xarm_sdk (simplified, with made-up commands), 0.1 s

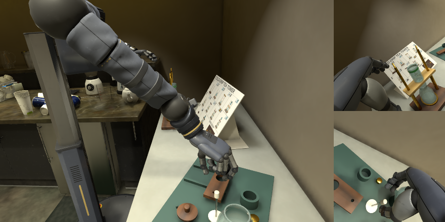R 306 -620 1008, 1 0 -100, 70 -72 1, 38, tips 15 21 125, 24 73 126, 6 74 125, -10 40 66, -21 39 60. L 405 256 1191, 20 -52 -83, -53 65 -54, 96, tips 15 12 123, 21 -106 124, 4 -106 125, -13 -107 122, -28 -104 102. Camera 27 -992 1383, 34 86 -37, 92 -39 -7
right.set_servo_cartesian([305.6, -620.3, 1007.6, 179.5, -0.1, 44.1])
right.set_gripper_position(335)
right.move_thumb(15.1, 20.5, 124.6)
right.move_index(23.6, 73.0, 125.7)
right.move_middle(6.1, 73.6, 125.3)
right.move_ring(-9.7, 40.4, 66.0)
right.move_little(-21.3, 38.7, 59.7)
left.set_servo_cartesian([404.8, 256.0, 1190.8, -146.8, -8.5, -146.1])
left.set_gripper_position(850)
left.move_thumb(15.1, 12.0, 123.1)
left.move_index(21.1, -105.7, 124.2)
left.move_middle(4.0, -106.2, 125.3)
left.move_ring(-12.5, -106.9, 121.5)
left.move_little(-28.1, -104.4, 102.2)

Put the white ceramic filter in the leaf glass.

right.set_servo_cartesian([296.6, -638.8, 994.1, 179.7, -0.2, 43.0])
right.set_gripper_position(337)
right.move_thumb(15.1, 20.6, 124.5)
right.move_index(23.6, 73.5, 125.4)
right.move_middle(6.5, 73.9, 125.4)
right.move_ring(-9.7, 40.0, 66.1)
right.move_little(-21.0, 39.2, 59.4)
left.set_servo_cartesian([405.2, 256.1, 1190.6, -146.8, -8.5, -146.1])
